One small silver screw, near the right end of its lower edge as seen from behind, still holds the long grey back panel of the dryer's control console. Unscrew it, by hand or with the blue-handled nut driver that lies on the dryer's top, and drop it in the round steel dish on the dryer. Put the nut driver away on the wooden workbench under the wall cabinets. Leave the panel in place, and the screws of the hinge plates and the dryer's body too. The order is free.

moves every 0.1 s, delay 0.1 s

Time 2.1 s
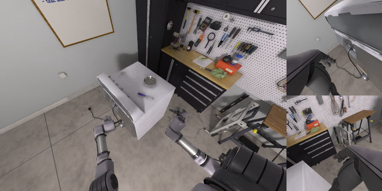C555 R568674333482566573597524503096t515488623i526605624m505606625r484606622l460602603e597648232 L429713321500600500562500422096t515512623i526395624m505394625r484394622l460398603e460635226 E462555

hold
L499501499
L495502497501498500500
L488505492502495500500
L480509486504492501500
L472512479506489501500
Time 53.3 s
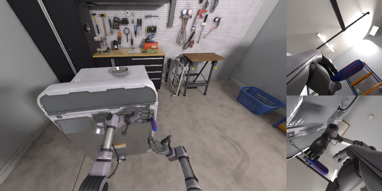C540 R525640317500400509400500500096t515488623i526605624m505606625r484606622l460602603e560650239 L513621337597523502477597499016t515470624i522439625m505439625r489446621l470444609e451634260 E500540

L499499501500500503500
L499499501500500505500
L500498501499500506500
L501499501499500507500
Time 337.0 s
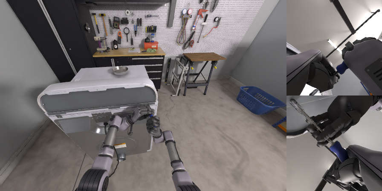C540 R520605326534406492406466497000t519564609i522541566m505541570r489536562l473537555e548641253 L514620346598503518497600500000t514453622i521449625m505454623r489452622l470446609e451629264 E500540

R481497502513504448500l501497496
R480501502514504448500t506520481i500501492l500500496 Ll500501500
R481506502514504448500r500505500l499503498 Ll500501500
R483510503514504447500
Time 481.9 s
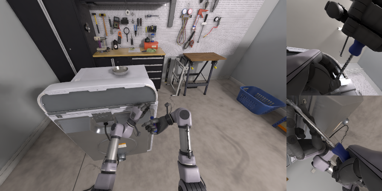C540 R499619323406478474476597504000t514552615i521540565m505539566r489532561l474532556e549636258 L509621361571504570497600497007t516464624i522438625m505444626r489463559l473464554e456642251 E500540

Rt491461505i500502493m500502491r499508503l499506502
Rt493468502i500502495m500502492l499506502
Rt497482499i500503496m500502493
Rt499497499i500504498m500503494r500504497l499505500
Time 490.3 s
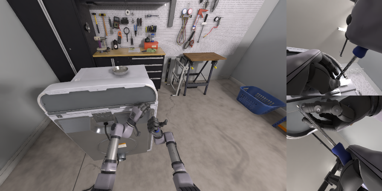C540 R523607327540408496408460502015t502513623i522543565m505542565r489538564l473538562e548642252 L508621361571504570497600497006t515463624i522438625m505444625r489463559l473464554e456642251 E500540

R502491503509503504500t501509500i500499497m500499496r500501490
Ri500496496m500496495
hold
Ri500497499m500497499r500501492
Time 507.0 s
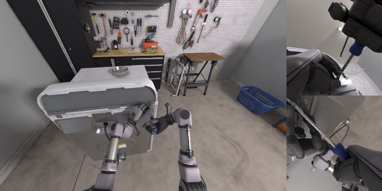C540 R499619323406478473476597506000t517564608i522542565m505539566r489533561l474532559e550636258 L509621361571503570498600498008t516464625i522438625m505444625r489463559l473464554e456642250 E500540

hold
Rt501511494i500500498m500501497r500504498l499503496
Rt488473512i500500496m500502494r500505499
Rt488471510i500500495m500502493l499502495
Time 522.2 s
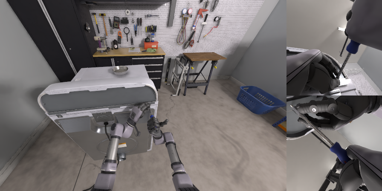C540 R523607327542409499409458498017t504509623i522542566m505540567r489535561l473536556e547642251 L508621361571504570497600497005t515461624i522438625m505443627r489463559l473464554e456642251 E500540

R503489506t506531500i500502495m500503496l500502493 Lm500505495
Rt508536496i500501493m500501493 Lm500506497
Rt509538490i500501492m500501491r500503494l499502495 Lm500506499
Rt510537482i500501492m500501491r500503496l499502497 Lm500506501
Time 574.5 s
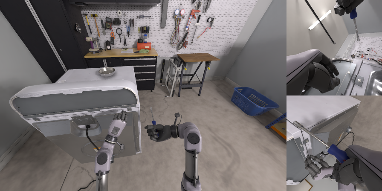C540 R502615319406467505469594516000t519563606i521539565m505538565r489533558l473536553e549650240 L468620344497508600443582492002t516459623i522438625m505445625r489463559l473464554e459658217 E500540

B503480500
L496499500500500500500
hold
hold
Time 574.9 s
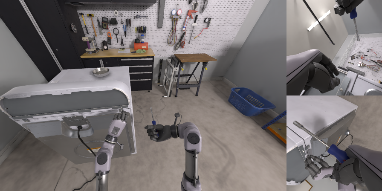C540 R503615319405468505469594516000t519563606i521539565m505538565r489533558l473536553e549650240 L468620344497508600443582492002t516459623i522438625m505445625r489463559l473464554e459658217 E500540

hold
hold
hold
hold
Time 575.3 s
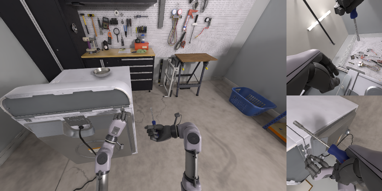C540 R502615318406467505469594516000t519563606i521539565m505538565r489533558l473536553e549650240 L468620344497508600443582492002t516459623i522438625m505445625r489463559l473464554e459658217 E500540

hold
hold
hold
Lt500501500i500498500
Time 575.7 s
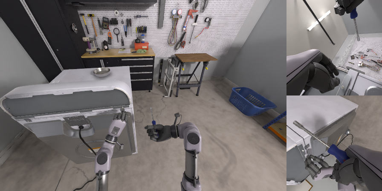C540 R502615318406467505469594516000t519563606i521539565m505538565r489533558l473536553e549650240 L468620344497508600443582492002t516459623i522438625m505445625r489463559l473464554e459658217 E500540

Lt499511503i501488503m500493502
Lt499529504i502473503m500477504r500499502l500500501
Lt499544501i503467500m500465503r500498504l500499502
Lt499541497i503470496m500459498r500498506l500499504
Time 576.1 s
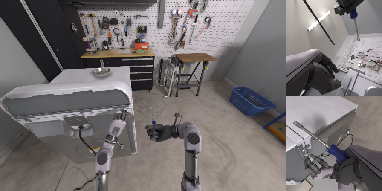C540 R502615318406467505469594516000t519563606i521539565m505538565r489533558l473536553e549650240 L468620344497508600443582492026t516471626i523424629m505435628r489463559l473464555e459658217 E500540

Lt500526496m500471496
Lr500499503l500499503
hold
hold
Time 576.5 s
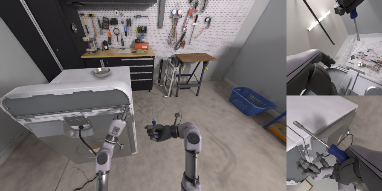C540 R502615318406467505469594516000t519563606i521539565m505538565r489533558l473536553e549650240 L468620344497508600443582492096t515511623i526397625m505394626r489461565l473463559e459658217 E500540

L500500501t500493501i500503500m500503500
L499500503t500490501i499506500m500507500
L499500504t500488501i499508500m500510500
L499500504t500489500i499508499m500510500
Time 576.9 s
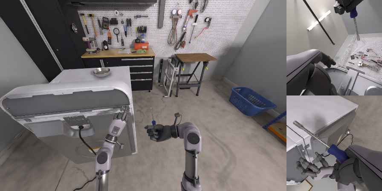C540 R502615318406467505469594516000t519563606i521539565m505538565r489533558l473536553e549650240 L468620345497508600443582492088t515503624i525402626m505399625r489460566l473462560e459658217 E500540

L499500503t500489500i499508499m500510500
L499500503t500489500i499509500m500510500
L499500503t500489500i499510500m500511500
L499500504t500489500i499510500m500511500
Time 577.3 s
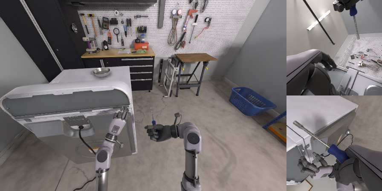C540 R502615318406467505469594516000t519563606i521539565m505538565r489533558l473536553e549650240 L467620346497508600443582492061t515490624i524414625m505412625r489460566l473462560e458658219 E500540

L499500504t500490500i499510500m500511500
L499500504t500491500i499510500m500511500
L499500504t500492500i499511500m500511500
L499500504t500498500i500505500m500505500
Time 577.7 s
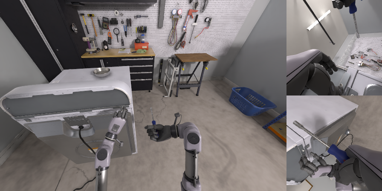C540 R502615318406467505469594516000t519563606i521539565m505538565r489533558l473536553e549650240 L467620348497508600443582492035t515477625i523427625m505426625r489460566l473462560e457658220 E500540

L499500504t500497500i500504500m500505500
L499500504t500497499m500502499
L499499503t499500500m500501500
L499499503t500499500i500501500m500501500
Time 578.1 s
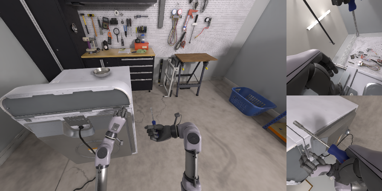C540 R502615318406467505469594516000t519563606i521539565m505538565r489533558l473536553e549650240 L467620350497508600443582492026t516473624i522432625m505432625r489460566l473462560e456657222 E500540

L499500503t500495499i500503499m500503499r500500499l500500499
L499501504t500499500i500501500m500501500r500500501l500501500
L499500504r500500501l500500501
L499500503l500500501
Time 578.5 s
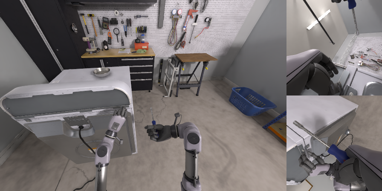C540 R502615318406467505469594516000t519563606i521539565m505538565r489533558l473536553e549650240 L466620351497508600443582492022t515471624i522434625m505434625r489460566l473463559e455657223 E500540

L500500503i500499500
L500500503
hold
hold
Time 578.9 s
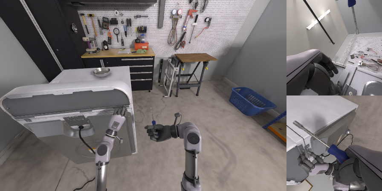C540 R502615318406467505469594516000t519563606i521539565m505538565r489533558l473536553e549650240 L466620352497508600443582492024t515473624i522433625m505433625r489460567l473463560e455657224 E500540

hold
L500500500
hold
L499500500
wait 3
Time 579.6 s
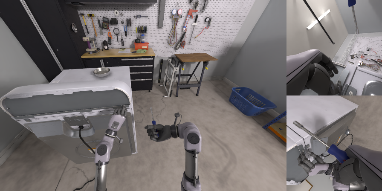C540 R502615318406467505469594516000t519563606i521539565m505538565r489533558l473536553e549650240 L466620352497508600443582492024t515473624i522433625m505433625r489460567l473463560e454657224 E500540

L500501502t500497500i500503500m500503500
L499501504t500498500i500501500m500501500r500500499l500500499
L498501505t500494499i500503499m500503499r500500498l500500498
L498501505t500498500i500503500m500502500r500500499l500500499
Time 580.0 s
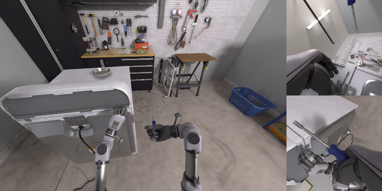C540 R502615318406467505469594516000t519563606i521539565m505538565r489533558l473536553e549650240 L465620353497508600443582492020t515471624i522435625m505435625r489460566l473463560e454657225 E500540

L499501505t500499500i500501500m500501500
L500501505t500495499i500502500m500503500r500500499l500500499
L500500505t500500501i500501500m500501500r500500501l500500501
L499499504t500498500i500502500m500501500l500500501
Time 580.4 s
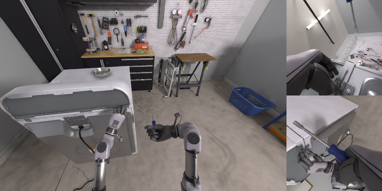C540 R502615318406467505469594516000t519563606i521539565m505538565r489533558l473536553e549650240 L465621356497508600443582492013t515466624i522437625m505438625r489460565l473463558e452656227 E500540

L499500503t500502500i500500501
Lt500502500
hold
Li500500499
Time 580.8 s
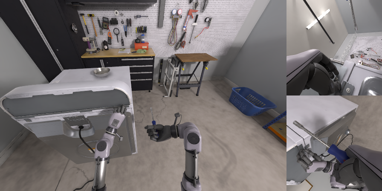C540 R502615318406467505469594516000t519563606i521539565m505538565r489533558l473536553e549650240 L465621357497508600443582492015t515468624i522437626m505438625r489460566l473463559e452656228 E500540

hold
hold
hold
hold
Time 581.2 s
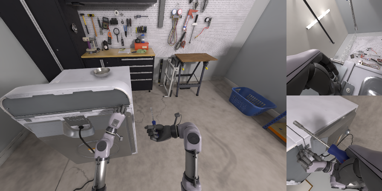C540 R502615318406467505469594516000t519563606i521539565m505538565r489533558l473536553e549650240 L465621357497508600443582492015t515468624i522438625m505438625r489460566l473463559e452656228 E500540

hold
hold
hold
Lt500499500
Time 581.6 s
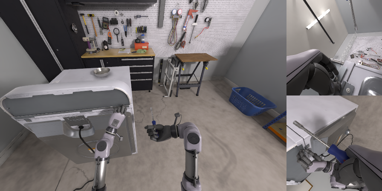C540 R502615318406467505469594516000t519563606i521539565m505538565r489533558l473536553e549650240 L465621357497508600443582492015t515469624i522438625m505438625r489460566l473463559e452656228 E500540

Lt500496500i500503500m500504500
Lt500495500
Li500504500m500504500
Lt500501500i500504500m500504500
Li500504500m500504500
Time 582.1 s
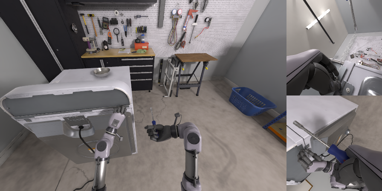C540 R502615318406467505469594516000t519563606i521539565m505538565r489533558l473536553e549650240 L465621356497508600443582492010t515466625i522441625m505442625r489460566l473463559e452656228 E500540

Li500504500m500504500
Li500504500m500504500
Lt500498499i500501500m500499500
Lt500493498i500502499m500501499r500500499l500500499
Lt501488497i500504498m500503498r500500497l500500498
Lt501490497i500504498l500500497
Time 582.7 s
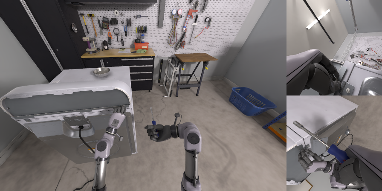C540 R502615318406467505469594516000t519563606i521539565m505538565r489533558l473536553e549650240 L465621356497508600443582492006t515467624i521444625m505446625r489460566l473463559e452656228 E500540

Lr500500497
Lt500490497i500504499r500500497l500500498
Lt500489497i500504499m500503499r500500497l500500498
Lt500488496i500505498m500503498r500500497l500500498
